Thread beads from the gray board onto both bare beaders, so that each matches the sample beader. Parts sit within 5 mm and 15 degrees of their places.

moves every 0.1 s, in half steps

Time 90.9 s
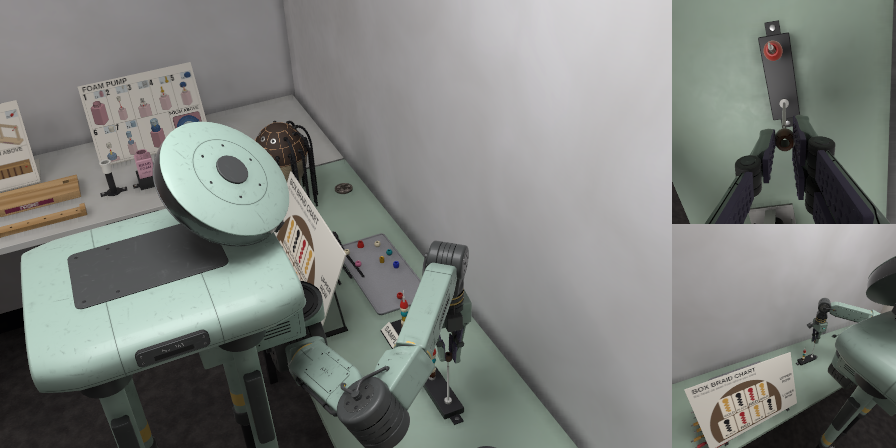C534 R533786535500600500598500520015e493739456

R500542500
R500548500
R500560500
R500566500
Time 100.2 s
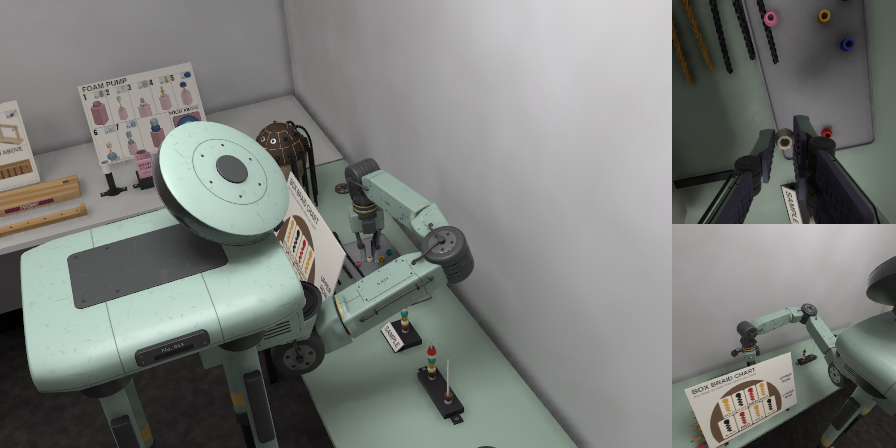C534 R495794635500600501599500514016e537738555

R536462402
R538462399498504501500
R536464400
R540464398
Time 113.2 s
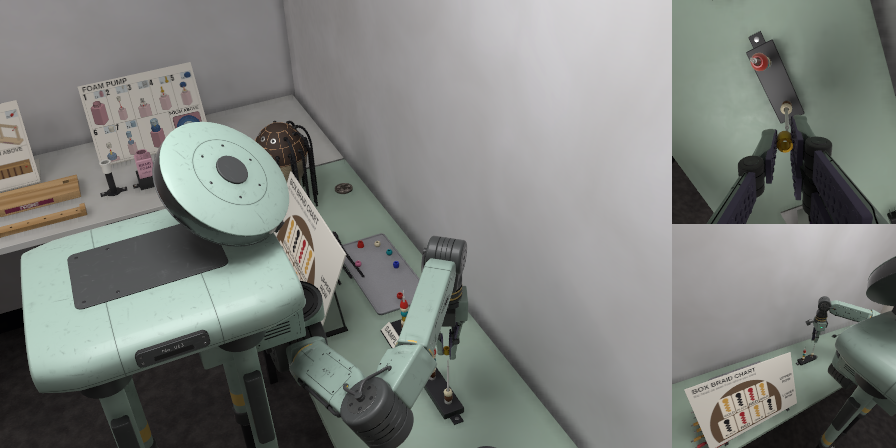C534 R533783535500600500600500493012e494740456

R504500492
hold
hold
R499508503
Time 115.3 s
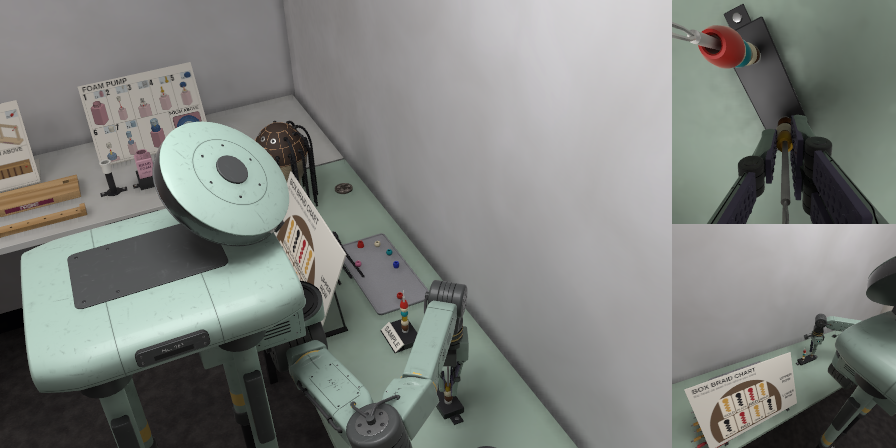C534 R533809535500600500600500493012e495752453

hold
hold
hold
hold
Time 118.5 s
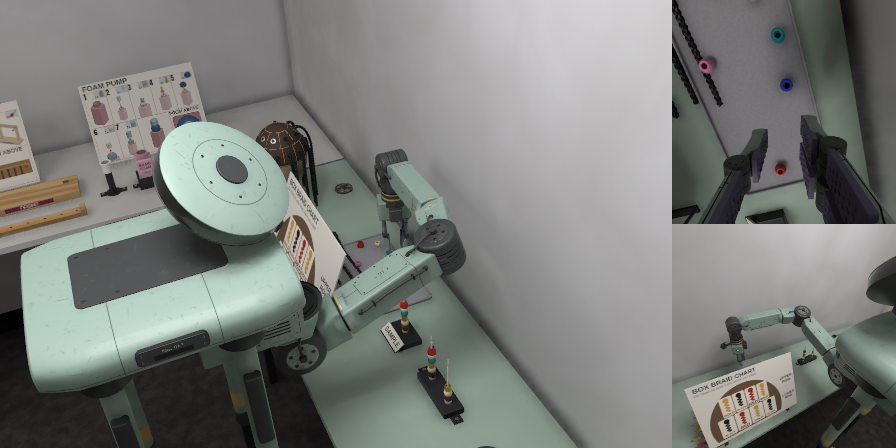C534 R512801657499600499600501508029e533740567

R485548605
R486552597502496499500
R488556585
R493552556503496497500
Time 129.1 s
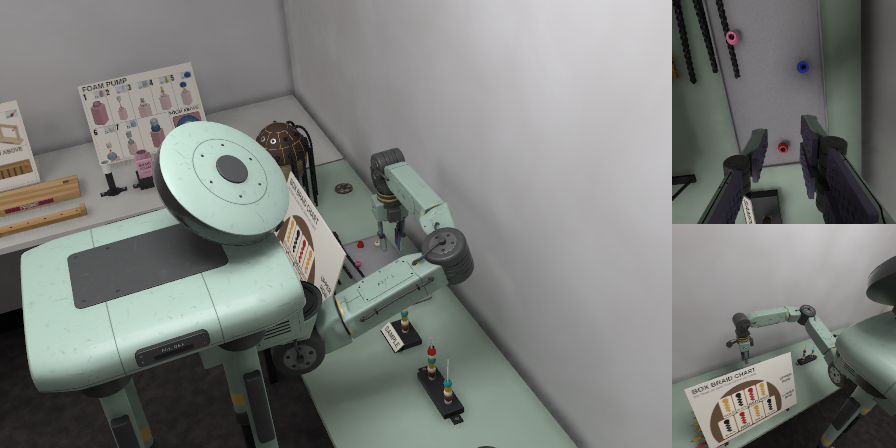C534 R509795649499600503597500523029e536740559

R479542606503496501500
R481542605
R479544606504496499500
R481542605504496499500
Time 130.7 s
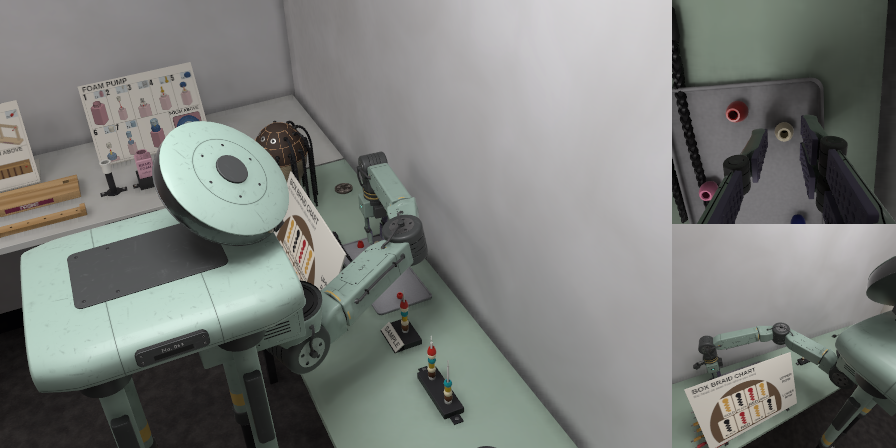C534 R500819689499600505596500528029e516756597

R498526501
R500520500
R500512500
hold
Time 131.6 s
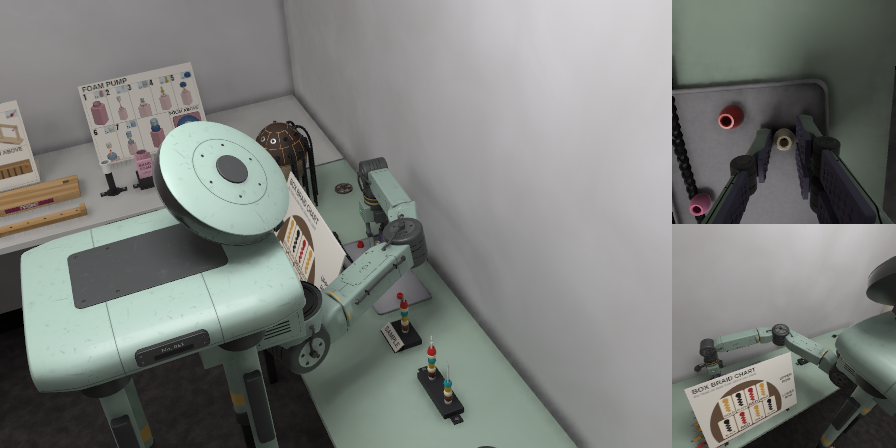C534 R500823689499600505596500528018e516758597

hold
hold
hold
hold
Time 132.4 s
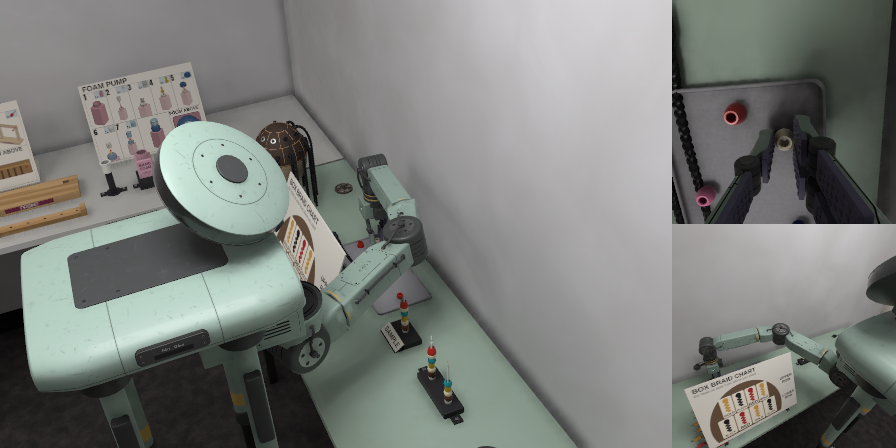C534 R500818689499600505596500528016e516756597

R514438433
R519444412
R519456401
R522462396
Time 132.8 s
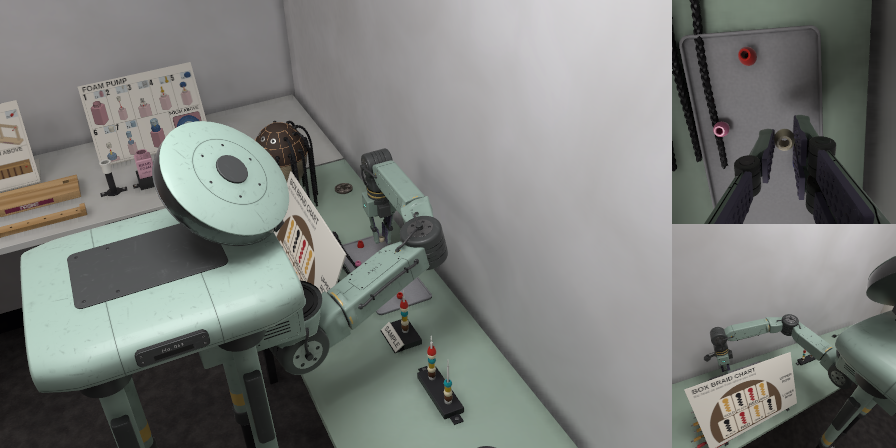C534 R504807673499600506596499528016e527748582

R523462394
R522462396
R520462397
R522462396
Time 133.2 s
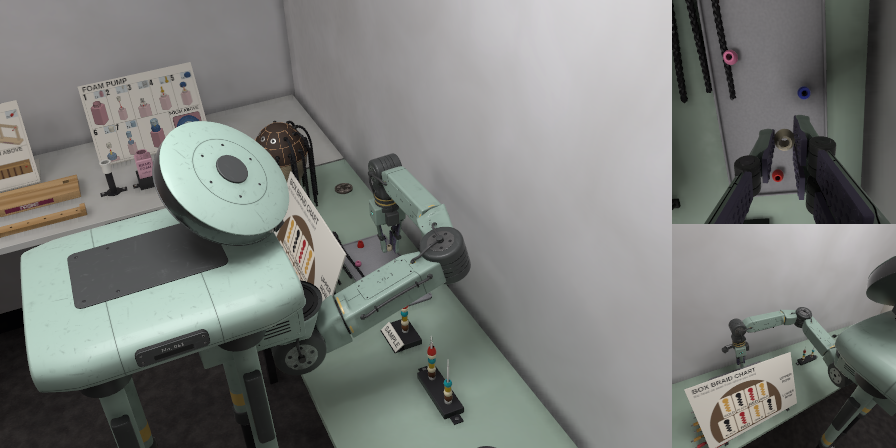C534 R508799651499600506596499528016e536742561

R523462394
R522464396e517490400
R521462394
R521462394
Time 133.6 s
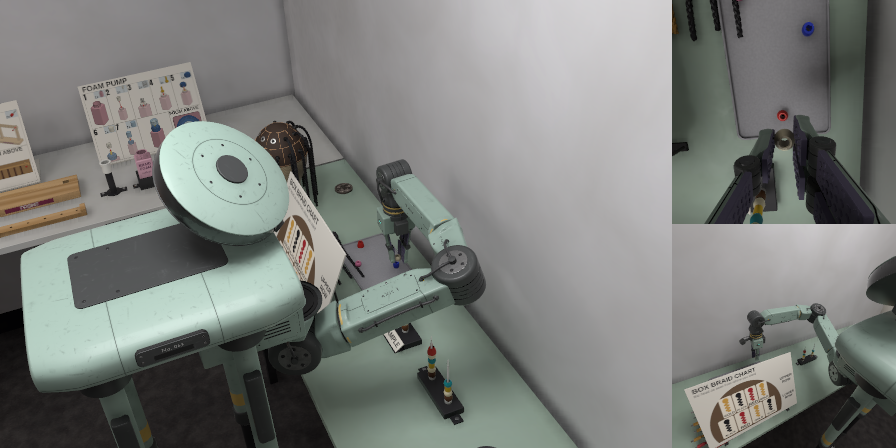C534 R513791629499600506596499528016e540739539

R522462398
R522464396
R523466394
R522472392
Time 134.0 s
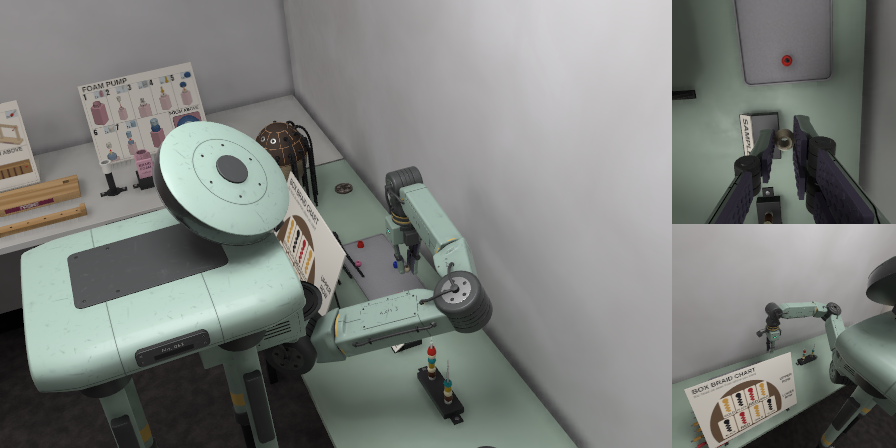C534 R518784607499600506596499528016e538738517

R523476394
R522482392
R523486389
R522492392e446504392
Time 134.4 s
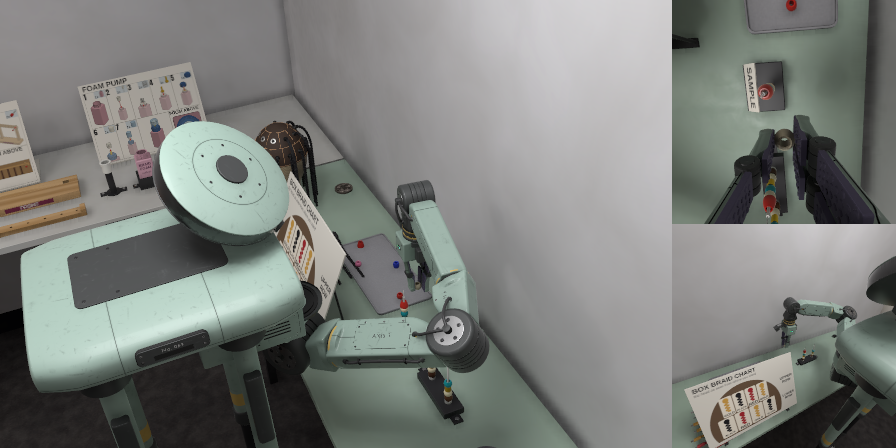C534 R522779585499600506596499528016e532742494

R524496391e433498392
R523500389e419490393
R523506389e417502400
R523510389e406498406
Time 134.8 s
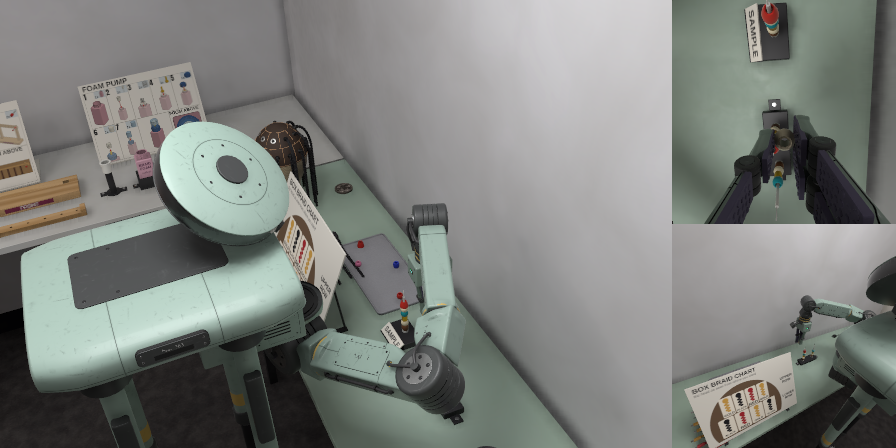C534 R527779562499600505596499528016e516741472

R522512392e408508418
R522510396e405496432
R520510408e419504447
R514508429
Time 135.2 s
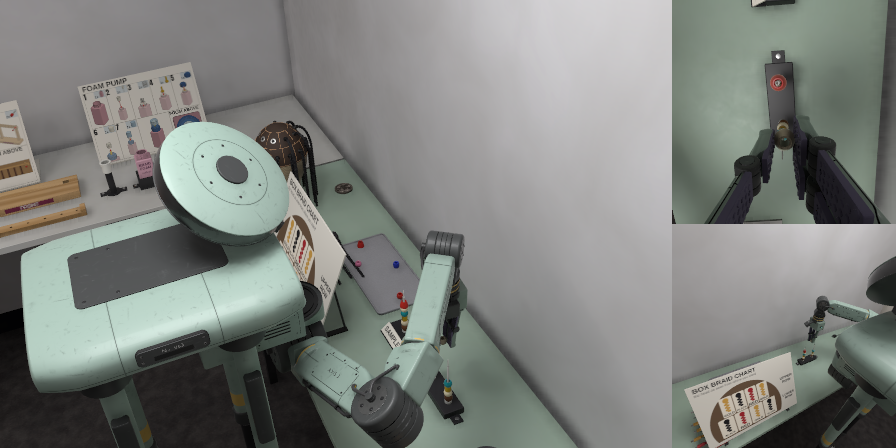C534 R532782540499600506596500528016e497742457

R511506454
R506502476
hold
hold
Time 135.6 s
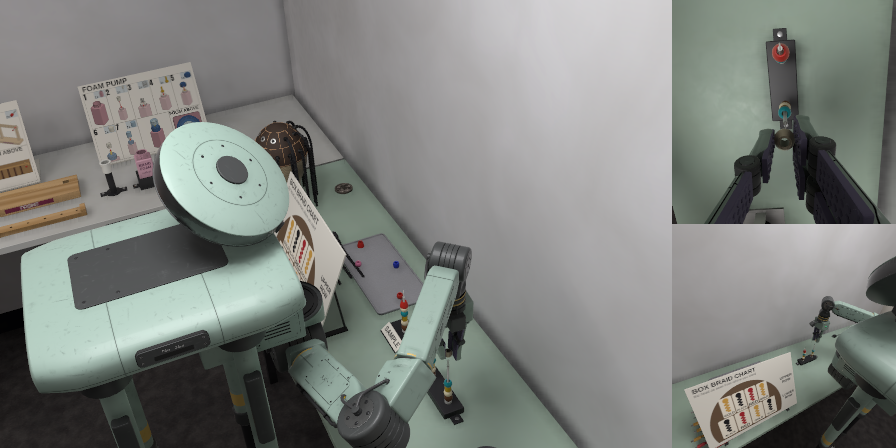C534 R533782534499600505596500528016e493745454

hold
hold
R501508502
R501518504
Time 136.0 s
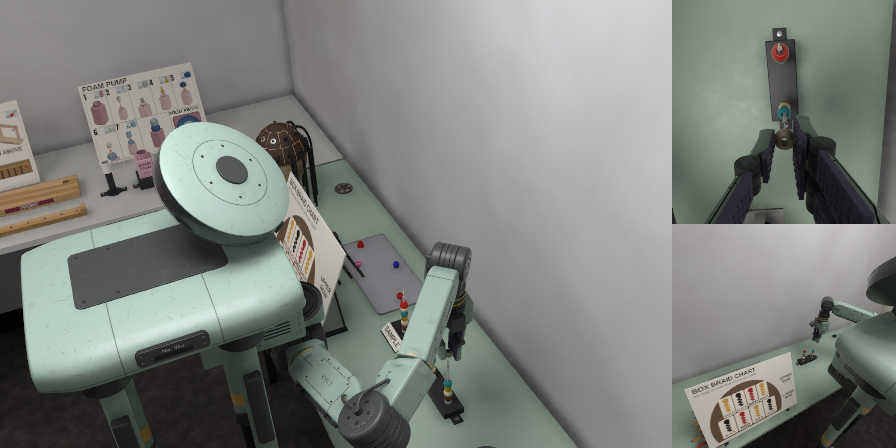C534 R533784534499600505596500528016e493745454

R499526504
R499532503
R500538500
R499544498
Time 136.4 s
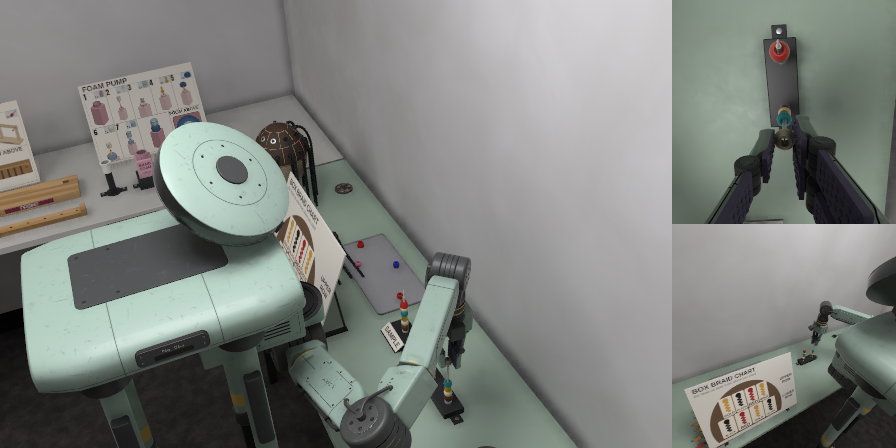C534 R533791535499600505596500528016e493748453

R500552500
R500554500
R500544500
R500530500
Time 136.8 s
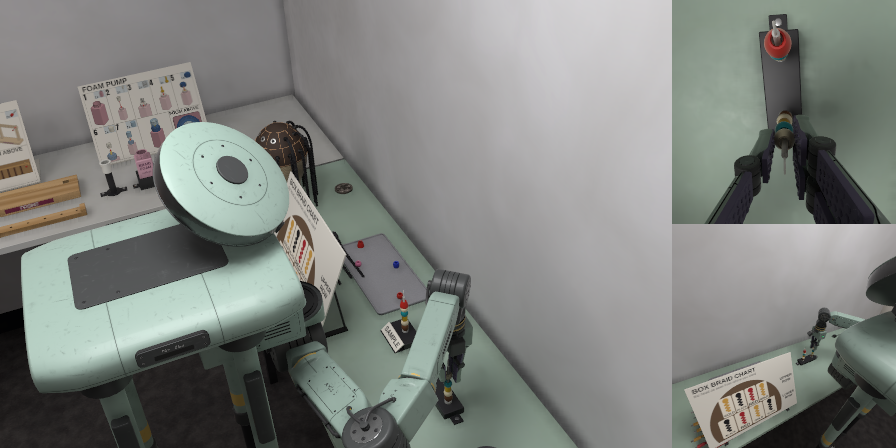C534 R533801535499600505596500528016e493754452

R500514500
hold
hold
R500500500500500500513
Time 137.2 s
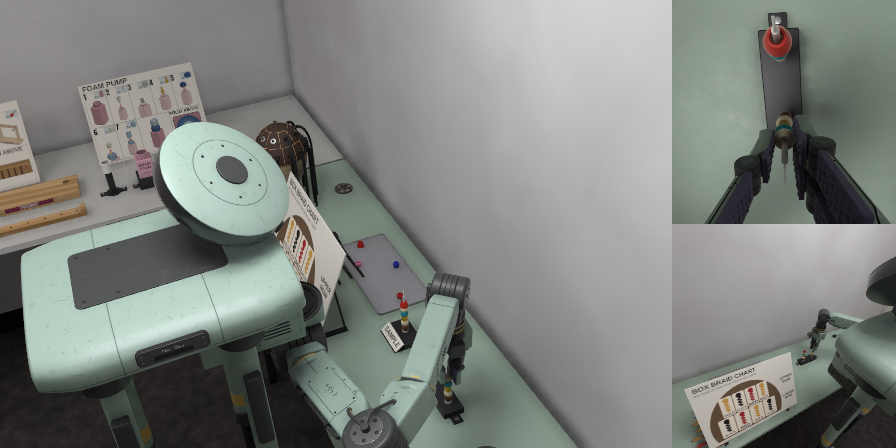C534 R533802535499600505596500528016e493755452

hold
hold
hold
R500496500
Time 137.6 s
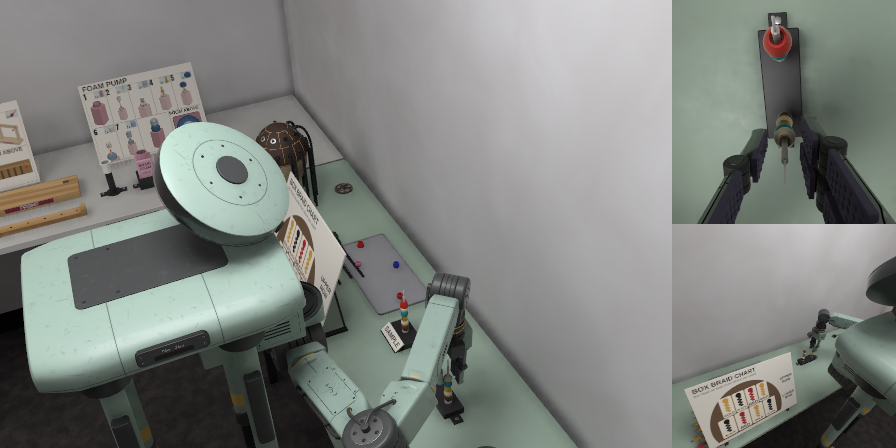C534 R533802535499600505596500528029e493755452

R500478500
R500456500
R500424500
R498406507
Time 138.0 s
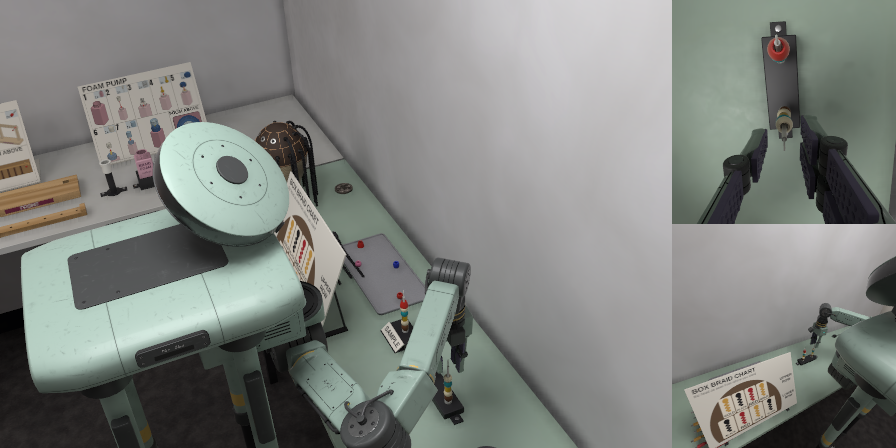C534 R533790535499600505596500528029e493750453

R487420541
R478448578
R472474604501500502500e562440558
R470490609
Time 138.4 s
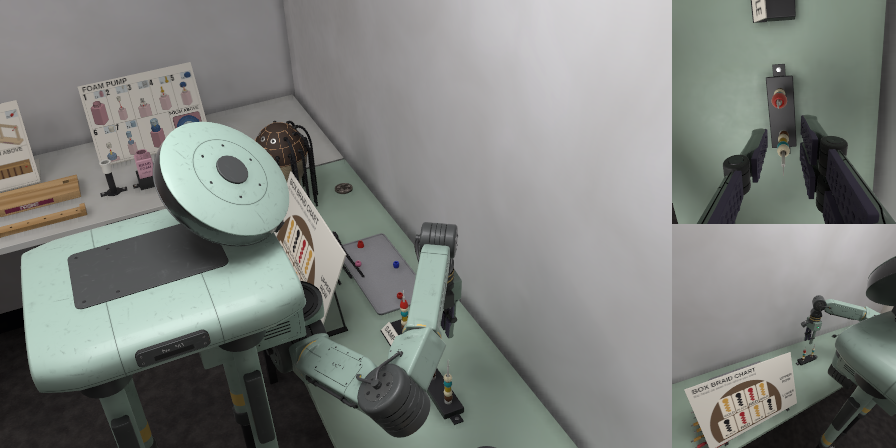C534 R529780551499600505596500528029e502738461

R468500610
R466502612e584486584
R467502614e587496592
R469502613e588510602
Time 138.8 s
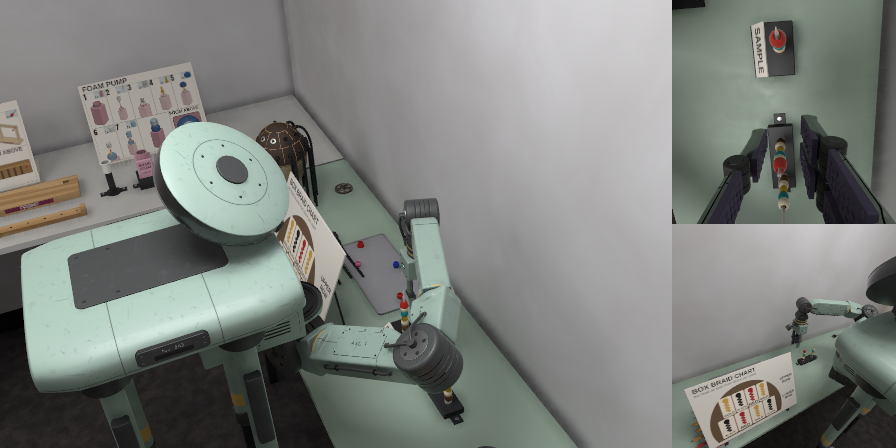C534 R522780574498600505596500528029e518732479

R467502614e578504610
R468502610e569512613
R468506610503500501500e554506614
R468510612504500501500e542500615
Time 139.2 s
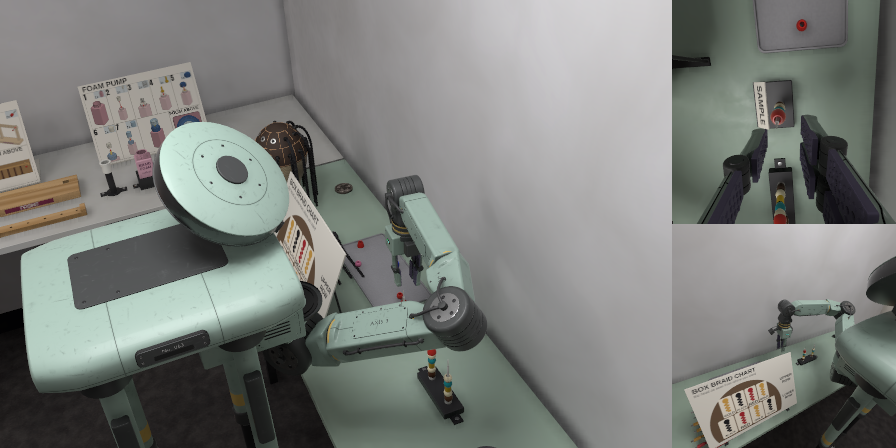C534 R515781598498600505596501528029e533733503

R470514611e537514619
R470516609e529518621
R469522607
R470526609
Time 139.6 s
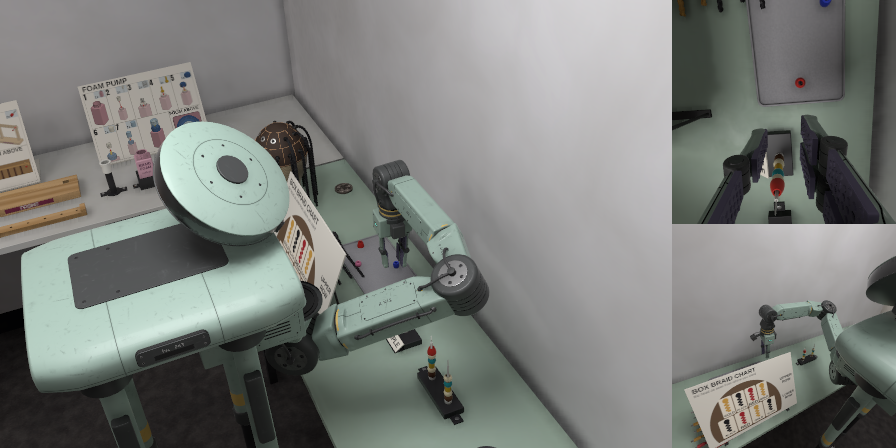C534 R508785620498600506596501528029e538735529

R470530609
R471532606
R471536606
R471540606504500501500
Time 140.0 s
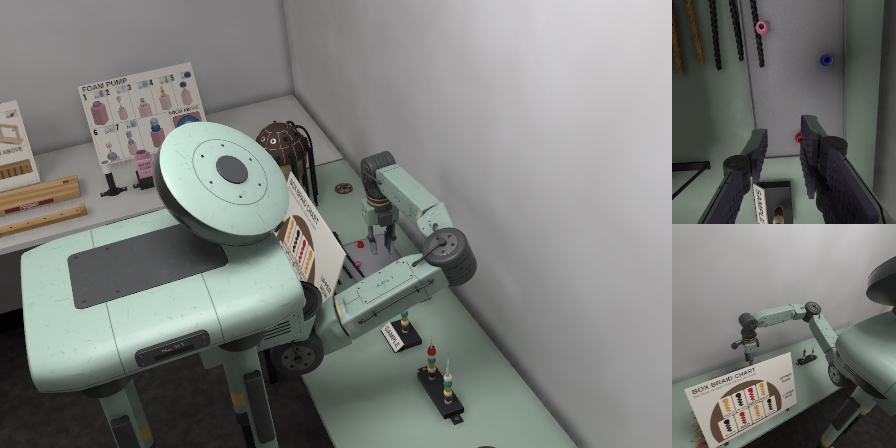C534 R502792643498600506596501528029e536736552

R472542604
R472542604
R471540606
R472540604
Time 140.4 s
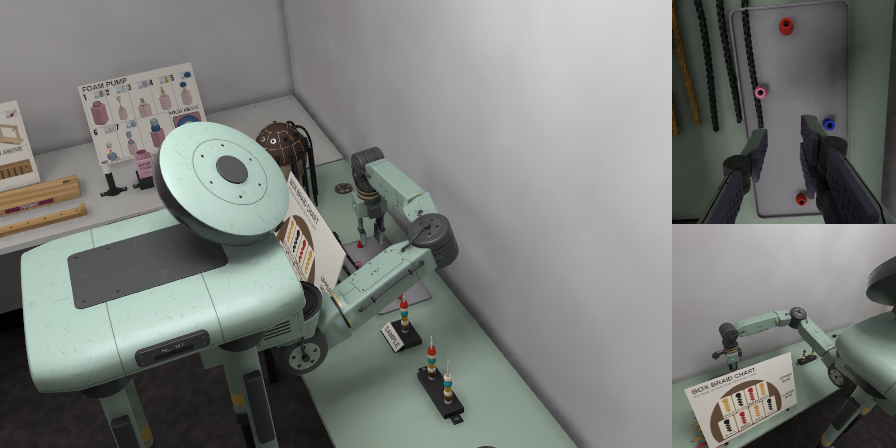C534 R495800665497600506596501528029e530741573

R473542601
R473542601504500499500
R476548596
R479552582
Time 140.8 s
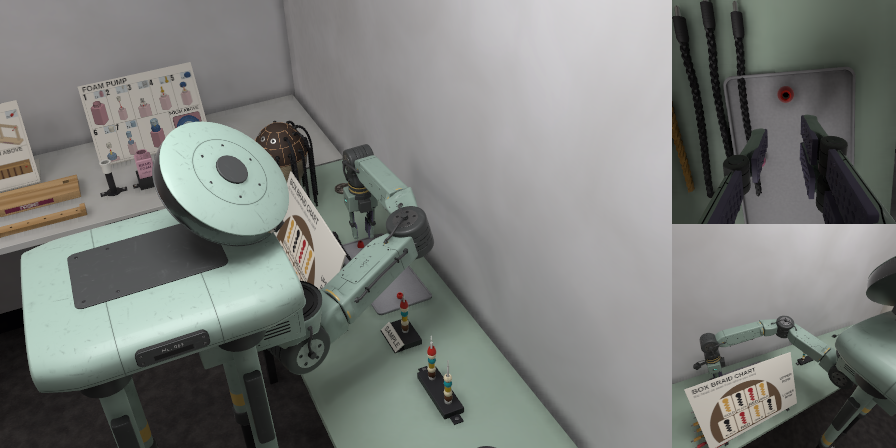C534 R489809685497600507596501528029e519747592

R488548555
R495538527
R501522508
R503510503
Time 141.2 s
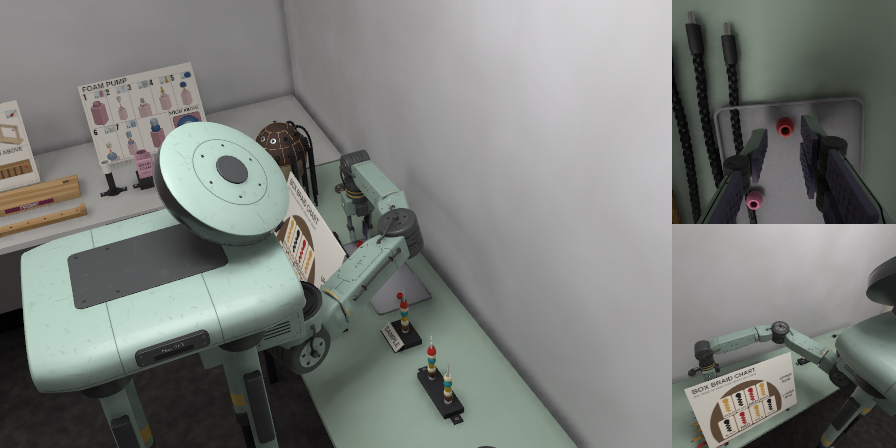C534 R488816690497600508596500528029e514752599

hold
hold
R500510500
R499522503
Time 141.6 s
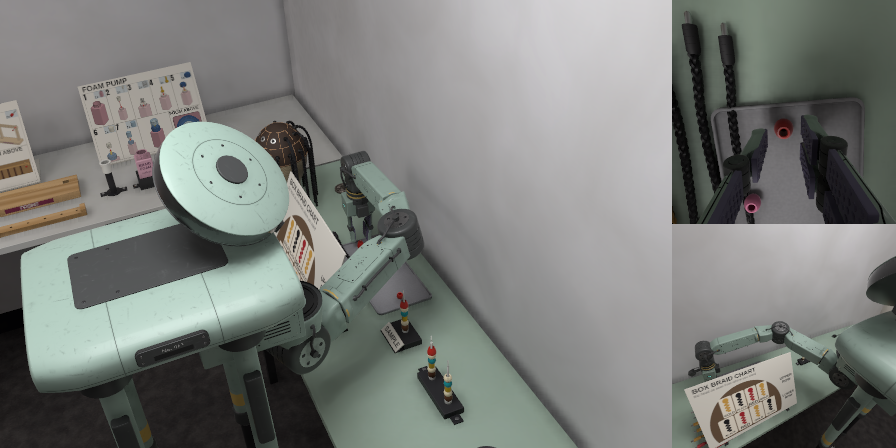C534 R488817691498600508596500528029e514753599

R499530503
R500526500
R500518500
R500510500
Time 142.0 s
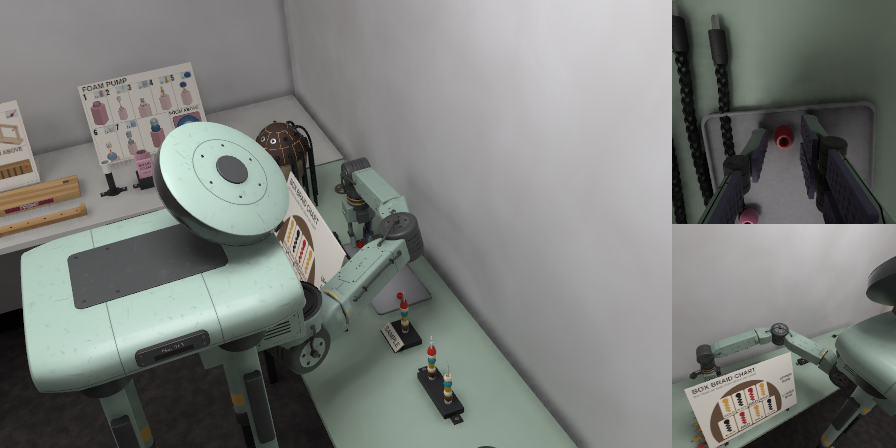C534 R488822691498600508596500528029e514755599

R500504500
hold
R502500499500500500471
hold
R500500500
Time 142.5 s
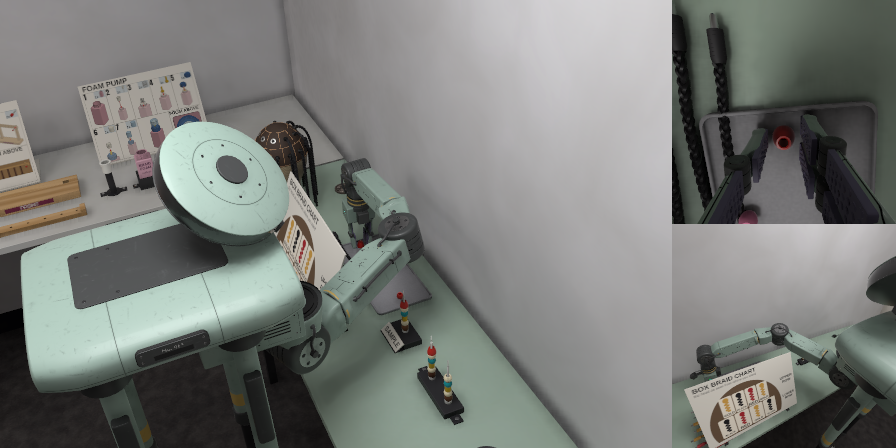C534 R488822691498600508596500528026e514756599

hold
hold
hold
hold
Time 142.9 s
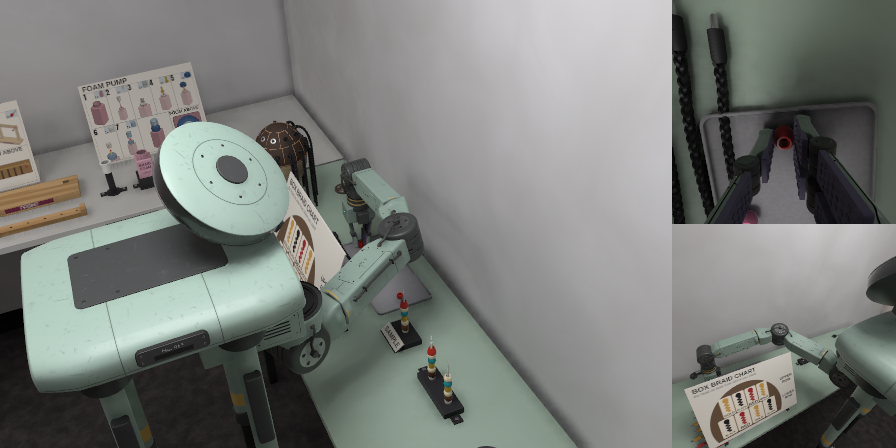C534 R488822691498600508596500528017e514756599

hold
R500496500
R499480498
R504458492
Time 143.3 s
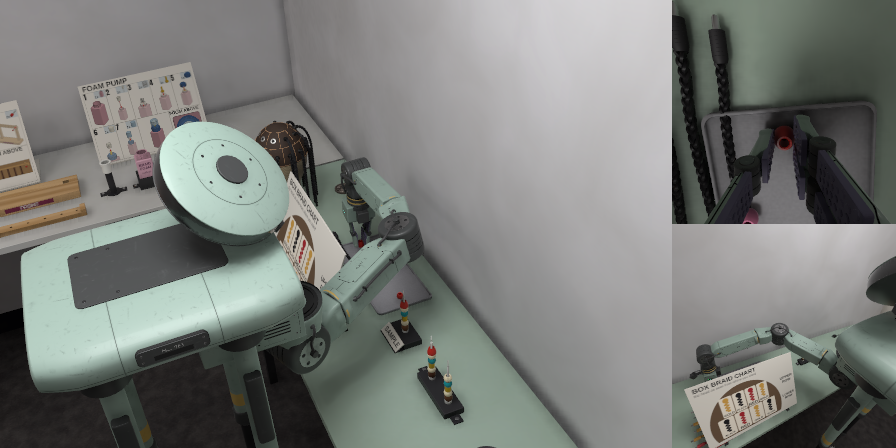C534 R488821691498600508596500528016e514755599

R510444464
R518440434
R527444409
R529456400
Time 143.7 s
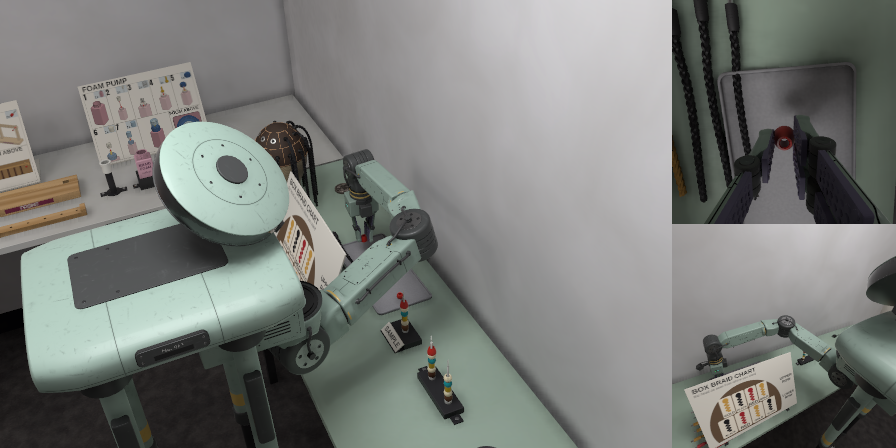C534 R492809679498600509596499528016e522747588

R530462395
R529462394
R530462395
R530464395
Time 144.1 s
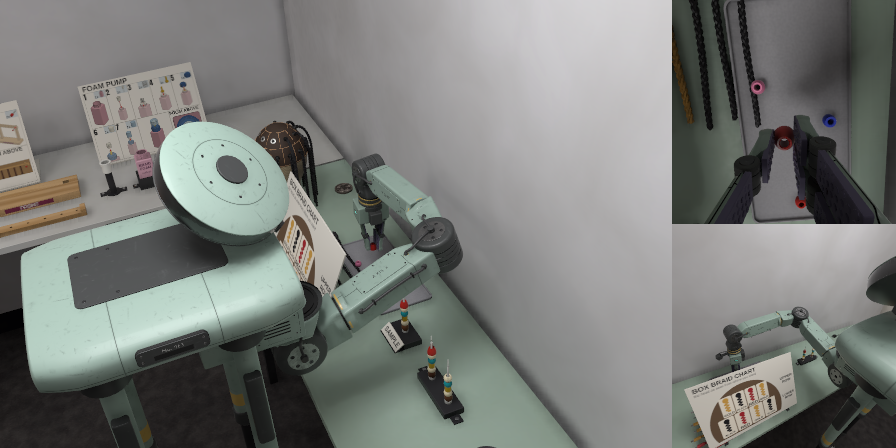C534 R498801657498600509596499528016e533740567

R530464395
R530464395e524488397
R530462395
R530462395
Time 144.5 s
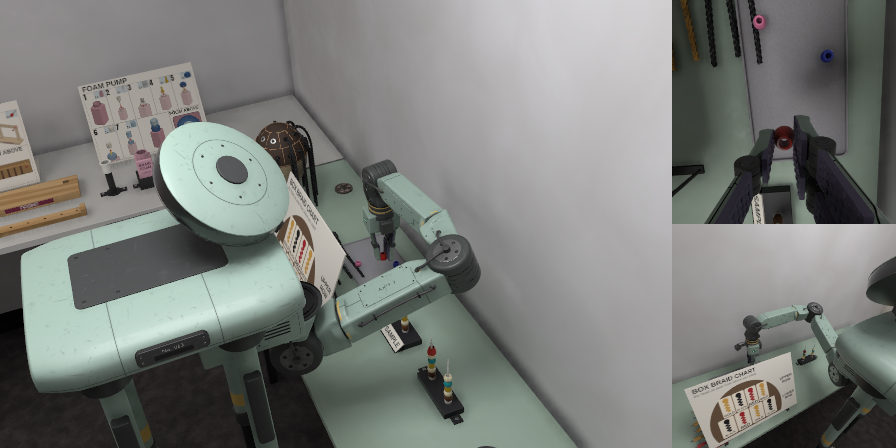C534 R504793635498600509596499528016e538737545

R530462395
R530464395
R530464395
R531466393
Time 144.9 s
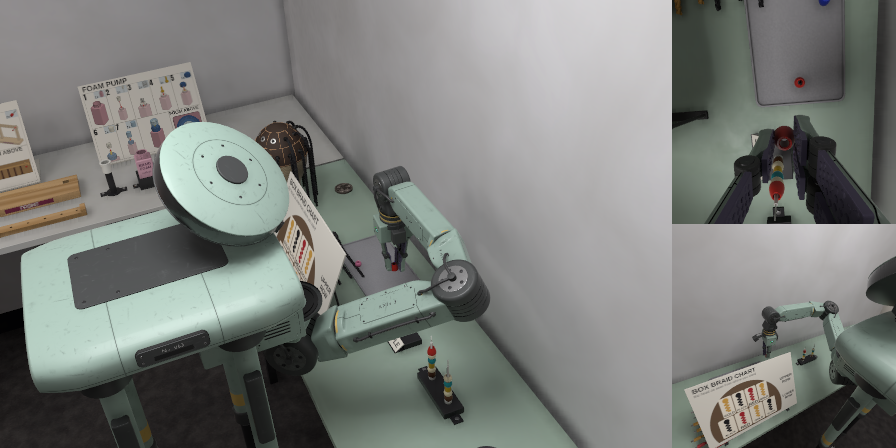C534 R510785613498600509596499528016e538735522

R531470393
R532476390
R532482390
R532486390
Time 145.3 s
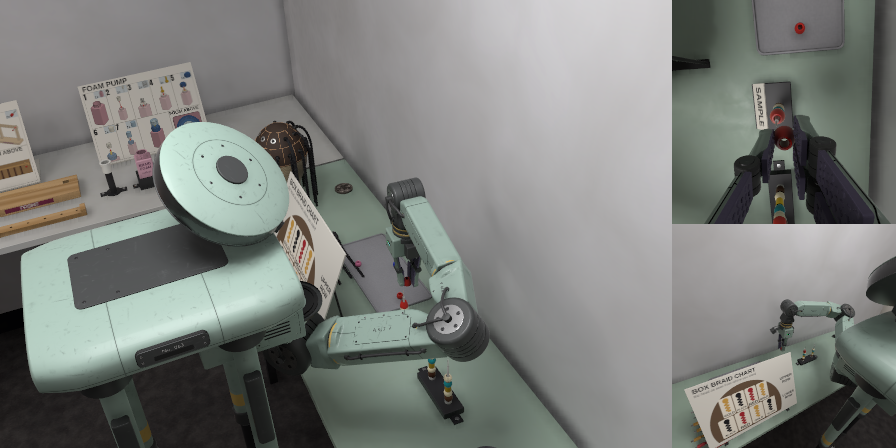C534 R517780591498600509596499528016e533739498

R530492391
R532496388e439520390
R532502390e426508395
R532506390e412500398
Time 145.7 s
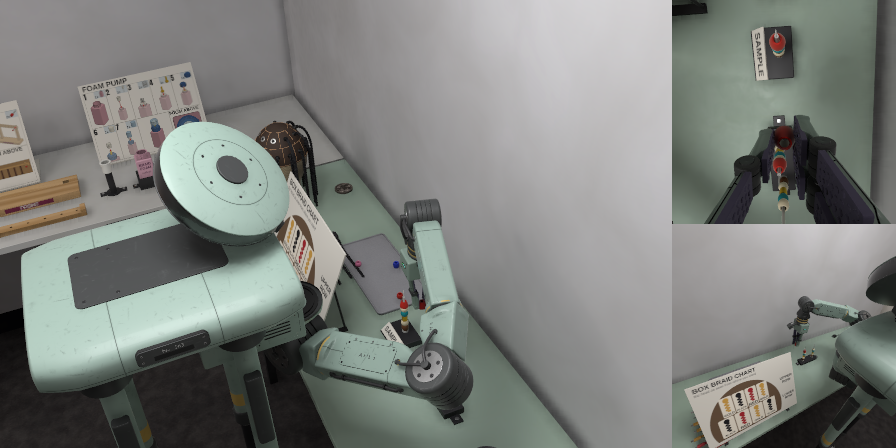C534 R524779568498600509596500528016e520744476

R530510391e402494408
R532512390e399496416
R531510397e408498434
R528510407e418500449
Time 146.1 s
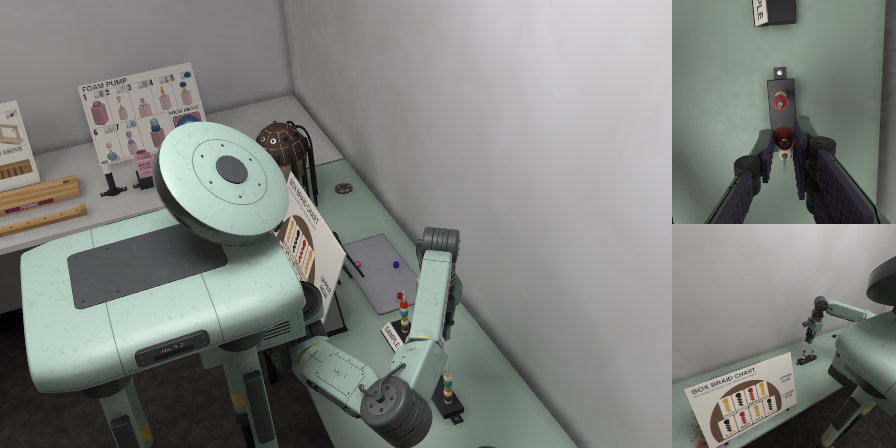C534 R530781545497600509596500528016e500744458

R521508429e441504466
R514506452e467510480
R507502478e489506493
Re494500496
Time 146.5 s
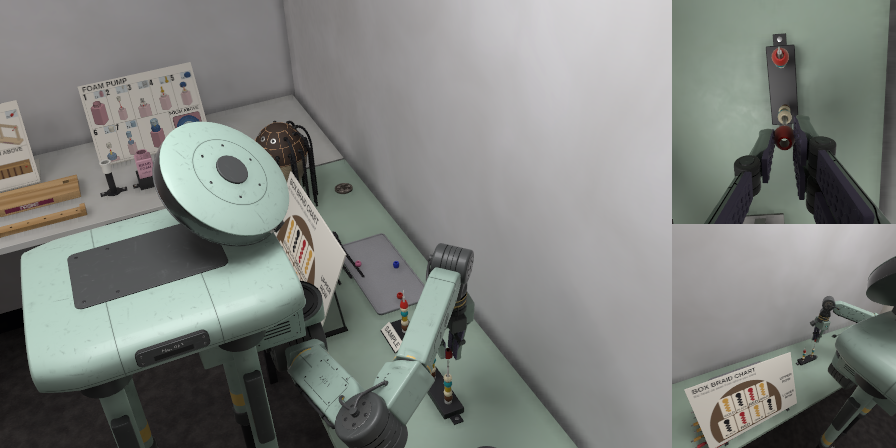C534 R533782534497600508596500528016e492745453

R500500500500500500500
hold
hold
R501508502
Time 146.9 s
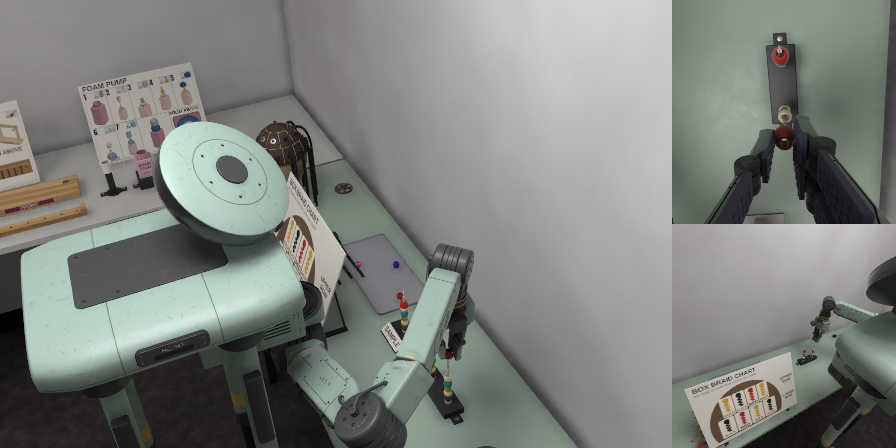C534 R533782534497600508596500528016e491745453

R499516503
R499528503
R501536502
R501546502
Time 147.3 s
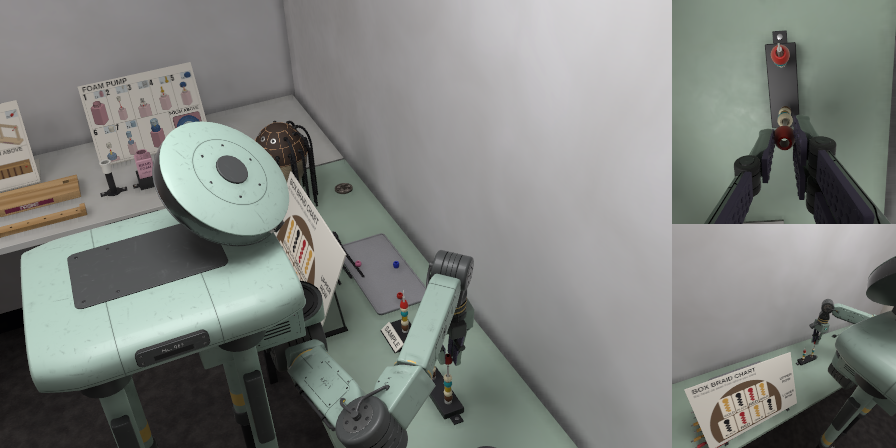C534 R533788534497600508596500528016e492748453

R500552500
R499546498
R500534500
R500518500
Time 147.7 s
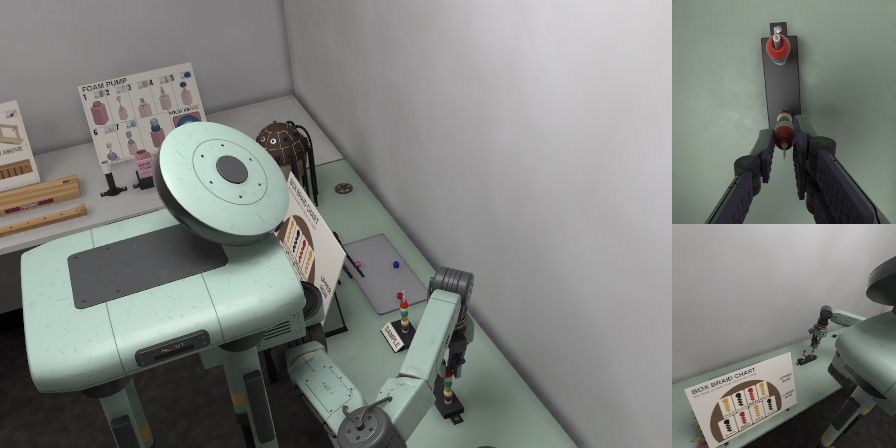C534 R533797534497600508596500528016e492752451

hold
hold
hold
R500500500500500500512
hold
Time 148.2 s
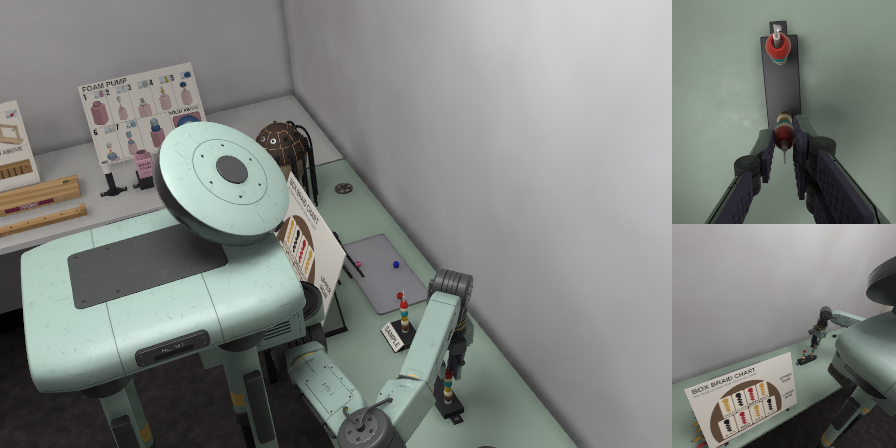C534 R533798534497600508596500528017e492753451

hold
hold
hold
hold
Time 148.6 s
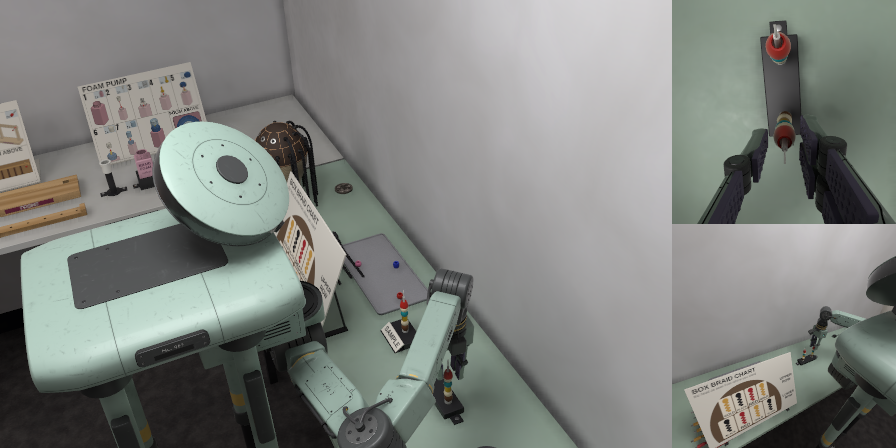C534 R533798534497600508596500528029e492753451

R500490500500500500521
R500476500
R500452500
R498426501
